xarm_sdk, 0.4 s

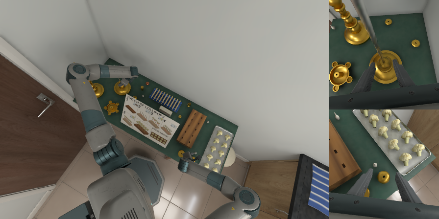R 510 -24 73, 49 -10 -87, -20 -98 0, 68. L 300 776 118, -31 39 -87, 78 62 0, 52. Base. Camera 214 106 1227, 24 25 -94, 87 -49 9
right.set_servo_cartesian([510.2, -24.1, 72.5, 179.9, -29.9, -11.4])
right.set_gripper_position(449)
left.set_servo_cartesian([299.9, 776.2, 117.8, 179.9, -29.7, 128.5])
left.set_gripper_position(345)
base.move(0.0, 0.0, 0.0)

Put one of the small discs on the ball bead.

right.set_servo_cartesian([510.3, -24.2, 72.6, 179.9, -29.9, -11.4])
left.set_servo_cartesian([317.3, 754.3, 189.4, 180.0, -29.7, 128.6])
left.set_gripper_position(399)
base.move(0.0, 0.1, 0.0)
